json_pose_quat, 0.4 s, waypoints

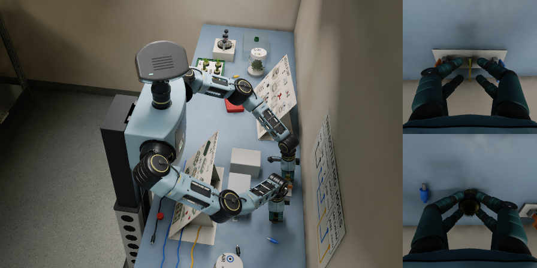R 529 -18 46, 14 1 -99, -1 100 0, 17, tips 19 -17 131, 19 17 130, -19 18 131, -19 -20 131. L 583 201 52, 17 0 -98, 5 100 1, 23, tips 19 20 131, 19 -19 131, -19 -20 131, -19 20 131. Base. Camera 314 -931 1425, -9 69 -71, 99 15 2
{"right": {"position": [0.529, -0.018, 0.046], "rotation": [0.069, -0.004, 0.998, 0.003], "gripper": 0.017, "thumb": [0.019, -0.017, 0.131], "index": [0.019, 0.017, 0.130], "middle": [-0.019, 0.018, 0.131], "ring": [-0.019, -0.020, 0.131]}, "left": {"position": [0.583, 0.201, 0.052], "rotation": [0.087, 0.023, 0.996, 0.001], "gripper": 0.023, "thumb": [0.019, 0.020, 0.131], "index": [0.019, -0.019, 0.131], "middle": [-0.019, -0.020, 0.131], "ring": [-0.019, 0.020, 0.131]}, "base": [0.000, 0.000, 0.000]}

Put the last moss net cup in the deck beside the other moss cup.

{"right": {"position": [0.529, -0.018, 0.108], "gripper": 0.003, "thumb": [0.019, -0.007, 0.127], "index": [0.019, 0.004, 0.125], "middle": [-0.019, 0.001, 0.125], "ring": [-0.019, -0.004, 0.125]}, "left": {"gripper": 0.024, "index": [0.019, -0.020, 0.131], "middle": [-0.019, -0.021, 0.131]}}
